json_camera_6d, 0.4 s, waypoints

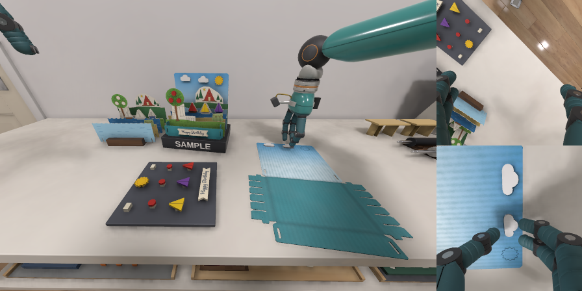R 234 -20 471, 0 87 50, 12 -49 86, 23, tips 0 -20 146, 12 20 147, -12 19 147. L -298 -105 137, 0 87 50, -77 32 -55, 126, tips 0 75 145, 12 -74 147, -12 -74 147. Base. Head -15 30. Camera 249, 0 -87 -50
{"right": {"position": [0.234, -0.020, 0.471], "rotation": [-0.992, -0.063, 0.105, 0.123, -0.493, 0.861], "gripper": 0.023, "thumb": [0.000, -0.020, 0.146], "index": [0.012, 0.020, 0.147], "middle": [-0.012, 0.019, 0.147]}, "left": {"position": [-0.298, -0.105, 0.137], "rotation": [0.640, 0.382, -0.667, -0.769, 0.319, -0.554], "gripper": 0.126, "thumb": [0.000, 0.075, 0.145], "index": [0.012, -0.074, 0.147], "middle": [-0.012, -0.074, 0.147]}, "base": [0.000, 0.000, 0.000], "head": [-0.258, 0.522]}

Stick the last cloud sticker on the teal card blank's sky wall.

{"right": {"position": [0.235, -0.028, 0.491], "rotation": [-0.994, -0.050, 0.101, 0.113, -0.487, 0.866], "gripper": 0.023, "thumb": [0.000, -0.020, 0.146], "index": [0.012, 0.019, 0.147], "middle": [-0.012, 0.018, 0.147]}, "left": {"position": [-0.297, -0.105, 0.137], "rotation": [0.640, 0.387, -0.664, -0.769, 0.325, -0.551], "gripper": 0.126, "thumb": [0.000, 0.075, 0.145], "index": [0.012, -0.074, 0.147], "middle": [-0.012, -0.074, 0.147]}, "base": [0.000, 0.000, 0.000], "head": [-0.258, 0.522]}
